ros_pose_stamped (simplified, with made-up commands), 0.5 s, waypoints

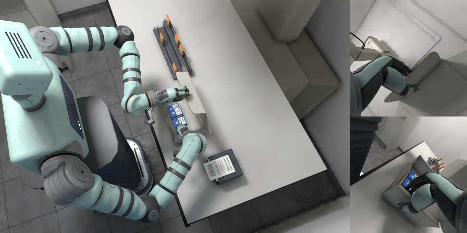R 425 -108 67, 0 0 -100, 0 100 0, 32, tips 12 17 104, 17 63 105, 3 61 105. L 466 -12 252, 73 1 -68, -68 0 -73, 25, tips 13 -21 104, 18 -59 105, 3 -59 106. Base. Camera 279 -446 1217, 12 35 -93, 94 -34 -1
right_pose: {position: {x: 0.4250, y: -0.1085, z: 0.0668}, orientation: {x: 0.002, y: -1.000, z: 0.000, w: 0.000}}
right_gripper: {position: 0.0319}
right_thumb: {thumb_x: 0.0122, thumb_y: 0.0172, thumb_z: 0.1043}
right_index: {index_x: 0.0172, index_y: 0.0627, index_z: 0.1046}
right_middle: {middle_x: 0.0030, middle_y: 0.0608, middle_z: 0.1050}
left_pose: {position: {x: 0.4660, y: -0.0116, z: 0.2522}, orientation: {x: -0.651, y: 0.647, z: -0.277, w: 0.286}}
left_gripper: {position: 0.0255}
left_thumb: {thumb_x: 0.0125, thumb_y: -0.0212, thumb_z: 0.1043}
left_index: {index_x: 0.0177, index_y: -0.0591, index_z: 0.1053}
left_middle: {middle_x: 0.0031, middle_y: -0.0593, middle_z: 0.1057}
base: {forward: 0.0000, left: 0.0000, turn_left: 0.000}

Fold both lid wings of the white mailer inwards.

right_pose: {position: {x: 0.4244, y: -0.1084, z: 0.0820}, orientation: {x: 0.002, y: -1.000, z: 0.000, w: 0.001}}
right_gripper: {position: 0.0305}
right_thumb: {thumb_x: 0.0122, thumb_y: 0.0169, thumb_z: 0.1043}
right_index: {index_x: 0.0174, index_y: 0.0607, index_z: 0.1051}
right_middle: {middle_x: 0.0030, middle_y: 0.0614, middle_z: 0.1050}
left_pose: {position: {x: 0.4405, y: -0.0064, z: 0.2702}, orientation: {x: -0.665, y: 0.687, z: -0.202, w: 0.211}}
left_gripper: {position: 0.0260}
left_thumb: {thumb_x: 0.0124, thumb_y: -0.0208, thumb_z: 0.1044}
left_index: {index_x: 0.0176, index_y: -0.0593, index_z: 0.1054}
left_middle: {middle_x: 0.0030, middle_y: -0.0592, middle_z: 0.1057}
base: {forward: 0.0001, left: 0.0000, turn_left: 0.000}
